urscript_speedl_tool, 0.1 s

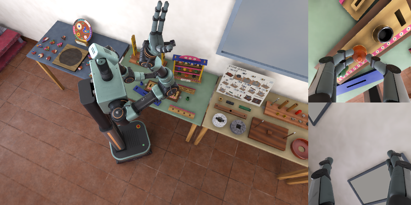R 25 465 496, 30 -93 -23, -13 -28 95, 126, tips 0 -75 146, 12 74 147, -12 74 147. L 44 1724 1010, 2 100 0, 36 0 -93, 28, tips 0 24 145, 12 -22 146, -12 -22 147. Base. Camera 2553, -2 90 44, 100 3 0

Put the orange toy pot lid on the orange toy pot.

speedl(in_tool([0.000, 0.000, 0.000, 0.00, 0.00, 0.00]), a=5) # right
rq_move(0) # right
set_thumb([0.000, 0.000, 0.000]) # right
set_index([0.000, 0.000, 0.000]) # right
set_middle([0.000, 0.000, 0.000]) # right
speedl(in_tool([0.000, 0.000, 0.000, 0.00, 0.00, 0.00]), a=5) # left
rq_move(228) # left
set_thumb([0.000, 0.000, 0.000]) # left
set_index([0.000, 0.000, 0.000]) # left
set_middle([0.000, 0.000, 0.000]) # left
set_base([0.000, 0.000, 0.00])
